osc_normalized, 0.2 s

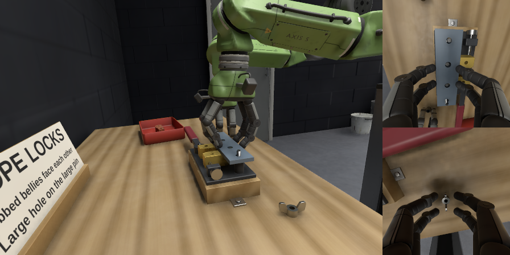R 465 -171 892, -1 -1 -100, -26 -96 1, 29, tips 18 -23 147, 18 23 147, -18 23 147, -18 -23 146. L 530 18 942, 10 -1 -99, 99 -3 10, 37, tips 19 25 144, 18 -28 147, -18 -28 147, -18 28 146. Base. Camera 690 439 1100, -18 -95 -27, -98 21 -7

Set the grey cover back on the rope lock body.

[0.002, -0.002, -0.041, 0.000, 0.000, 0.000, 0.53, 0.000, 0.000, 0.000, 0.000, 0.000, 0.000, 0.000, 0.000, 0.000, 0.000, 0.000, 0.000, 0.000, 0.000, 0.000, 0.000, 0.000, 0.000, 0.19, 0.000, 0.047, 0.006, 0.000, -0.052, 0.000, 0.000, -0.045, 0.000, 0.000, 0.041, 0.000, 0.000, 0.000, 0.000]
